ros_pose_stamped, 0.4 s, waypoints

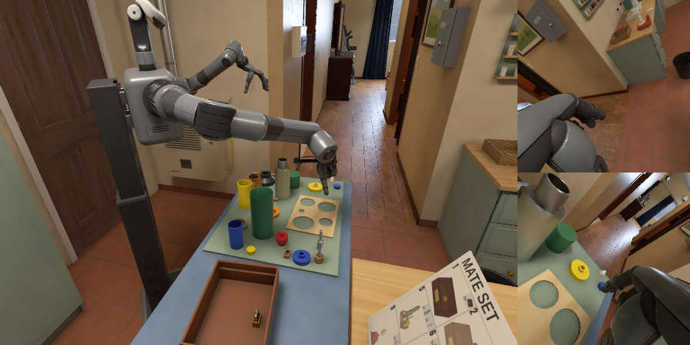R 569 -426 142, 19 -8 -98, 60 80 5, 71, tips 17 -13 122, 29 105 124, 6 44 75, -13 40 66. L 567 215 376, 0 0 -100, -100 0 0, 96, tips 17 13 122, 29 -106 123, 6 -107 125, -18 -107 121. Base. Camera -5 -1165 663, 34 82 -46, 92 -40 -4
right_pose: {position: {x: 0.5689, y: -0.4257, z: 0.1418}, orientation: {x: 0.317, y: 0.943, z: -0.009, w: 0.102}}
right_gripper: {position: 0.0708}
right_thumb: {thumb_x: 0.0167, thumb_y: -0.0128, thumb_z: 0.1219}
right_index: {index_x: 0.0290, index_y: 0.1050, index_z: 0.1238}
right_middle: {middle_x: 0.0056, middle_y: 0.0441, middle_z: 0.0749}
right_ring: {ring_x: -0.0131, ring_y: 0.0404, ring_z: 0.0662}
left_pose: {position: {x: 0.5671, y: 0.2152, z: 0.3760}, orientation: {x: 0.707, y: -0.707, z: 0.000, w: 0.000}}
left_gripper: {position: 0.0960}
left_thumb: {thumb_x: 0.0170, thumb_y: 0.0127, thumb_z: 0.1220}
left_index: {index_x: 0.0291, index_y: -0.1060, index_z: 0.1235}
left_middle: {middle_x: 0.0056, middle_y: -0.1069, middle_z: 0.1246}
left_ring: {ring_x: -0.0180, ring_y: -0.1070, ring_z: 0.1210}
base: {forward: 0.0000, left: 0.0000, turn_left: 0.000}

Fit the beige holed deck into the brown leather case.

right_pose: {position: {x: 0.5644, y: -0.4430, z: 0.0848}, orientation: {x: 0.384, y: 0.923, z: -0.005, w: 0.038}}
right_gripper: {position: 0.0497}
right_thumb: {thumb_x: 0.0167, thumb_y: 0.0014, thumb_z: 0.1232}
right_index: {index_x: 0.0276, index_y: 0.0875, index_z: 0.1226}
right_middle: {middle_x: 0.0056, middle_y: 0.0441, middle_z: 0.0750}
right_ring: {ring_x: -0.0133, ring_y: 0.0403, ring_z: 0.0657}
